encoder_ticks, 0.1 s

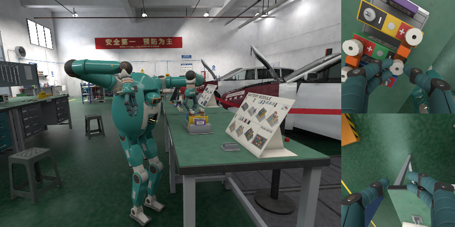R joints 72 112 -53 122 94 -77 -87, 395 -449 205, 28 -16 -95, -46 84 -28, 31, tips 0 -25 146, 12 24 147, -12 24 147. L joints 92 46 -62 104 -88 99 -39, 433 72 149, 0 0 -100, -45 -89 1, 17, tips 0 18 145, 12 -17 146, -12 -17 146. Torso joints 470. Base. Camera 1101 -1073 378, -58 79 -19, 81 59 -3
2863,3328,1440,3435,3115,1171,1062,31,0,-25,146,12,24,147,-12,24,147,3100,2569,1346,3232,1052,3170,1604,17,0,18,145,12,-17,146,-12,-17,146,470,0,0,2048

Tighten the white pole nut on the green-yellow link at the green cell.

2863,3329,1440,3435,3115,1171,1062,31,0,-25,146,12,24,147,-12,24,147,3094,2569,1354,3234,1052,3175,1271,3,0,10,142,12,-10,144,-12,-13,145,470,0,0,2048
